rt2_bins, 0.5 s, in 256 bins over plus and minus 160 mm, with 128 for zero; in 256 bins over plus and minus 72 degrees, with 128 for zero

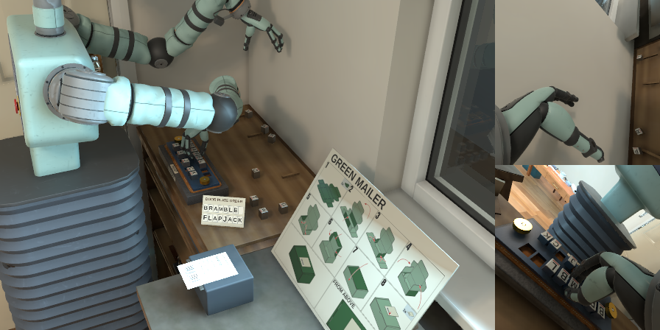R 362 16 69, -1 -1 -100, -100 4 1, 14, tips 13 26 104, 20 52 105, 6 53 105. L 597 76 335, 18 12 -98, -81 58 -7, 81, tips 12 10 103, 20 -89 104, 5 -89 105. Base. Camera -42 -1314 933, 33 77 -55, 92 -39 0

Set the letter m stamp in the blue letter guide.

0 128 128 128 128 128 128 179 126 110 132 129 141 130 129 138 130 128 128 128 128 128 128 0 128 128 128 128 128 128 128 128 128 128 128 128
